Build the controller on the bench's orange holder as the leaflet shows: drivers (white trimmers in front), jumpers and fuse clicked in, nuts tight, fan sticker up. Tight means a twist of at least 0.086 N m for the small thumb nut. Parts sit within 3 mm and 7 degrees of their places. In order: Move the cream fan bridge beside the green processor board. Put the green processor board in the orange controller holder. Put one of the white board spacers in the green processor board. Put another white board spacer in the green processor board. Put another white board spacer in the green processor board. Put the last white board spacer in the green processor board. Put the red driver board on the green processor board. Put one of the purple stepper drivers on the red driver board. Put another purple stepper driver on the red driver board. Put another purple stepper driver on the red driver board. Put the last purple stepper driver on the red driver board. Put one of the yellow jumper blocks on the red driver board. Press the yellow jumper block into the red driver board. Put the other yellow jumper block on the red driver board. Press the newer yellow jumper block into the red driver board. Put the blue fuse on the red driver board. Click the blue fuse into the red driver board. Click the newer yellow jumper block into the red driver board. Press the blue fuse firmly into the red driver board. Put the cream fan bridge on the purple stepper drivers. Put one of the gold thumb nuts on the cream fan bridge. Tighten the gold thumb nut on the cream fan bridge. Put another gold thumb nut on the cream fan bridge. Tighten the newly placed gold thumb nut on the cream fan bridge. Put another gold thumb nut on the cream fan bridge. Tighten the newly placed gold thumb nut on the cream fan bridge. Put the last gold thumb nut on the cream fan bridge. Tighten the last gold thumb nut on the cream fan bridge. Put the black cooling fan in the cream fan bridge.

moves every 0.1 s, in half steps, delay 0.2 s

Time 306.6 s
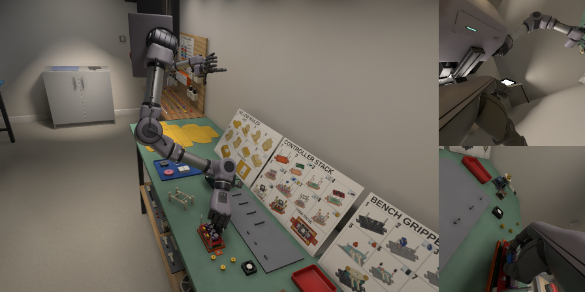C526 R511672426473595482519487403005t514533624i522559625m505545563r488543555l472541551e443598465 L507559613587482454549539578096t515512623i526395624m505394625r484394622l460398603e405581690

R494508501
hold
hold
hold
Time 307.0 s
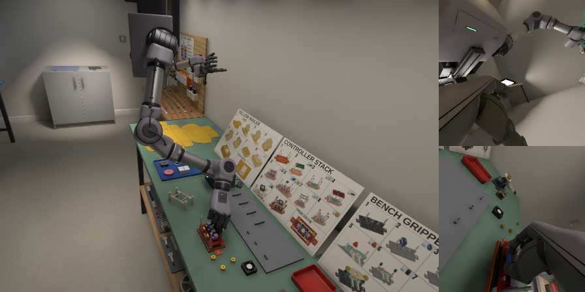C526 R511672426473595482519487403005t514533624i522559625m505545563r488543555l472541551e443598465 L507559613587482454549539578096t515512623i526395624m505394625r484394622l460398603e405581690

hold
hold
hold
hold
